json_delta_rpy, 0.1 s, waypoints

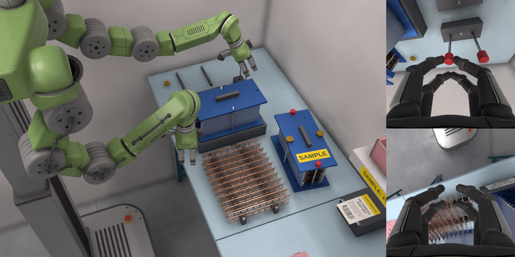R 394 -158 152, 0 -1 -100, 31 95 -1, 21, tips 18 -18 147, 18 18 146, -18 18 146, -18 -18 147. L 773 169 153, 41 -8 -91, 18 98 0, 12, tips 19 10 146, 18 -18 146, -18 -4 146, -18 6 146. Base. Camera 163 -972 1278, 20 62 -76, 94 -33 -3

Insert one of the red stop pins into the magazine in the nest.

{"right": {"position": {"x": 0.1, "y": -0.2, "z": 0.1}, "rotation": {"roll": 0.3, "pitch": -0.2, "yaw": 0.5}, "thumb": {"thumb_x": 0.0, "thumb_y": -0.7, "thumb_z": -0.2}, "index": {"index_x": 0.0, "index_y": -0.6, "index_z": 0.0}, "middle": {"middle_x": 0.0, "middle_y": -0.6, "middle_z": 0.0}, "ring": {"ring_x": 0.0, "ring_y": 0.6, "ring_z": -0.5}}, "left": {"position": {"x": -0.1, "y": -0.5, "z": 42.9}, "rotation": {"roll": 0.3, "pitch": -0.3, "yaw": 0.5}, "grip": 0.00, "thumb": {"thumb_x": 0.0, "thumb_y": -12.8, "thumb_z": -6.0}, "index": {"index_x": 0.0, "index_y": 19.7, "index_z": -8.2}, "middle": {"middle_x": 0.0, "middle_y": 19.6, "middle_z": -10.9}, "ring": {"ring_x": 0.0, "ring_y": -17.8, "ring_z": -9.7}}, "base": {"forward": 0.3, "left": -0.1, "turn_left": 0.0}}
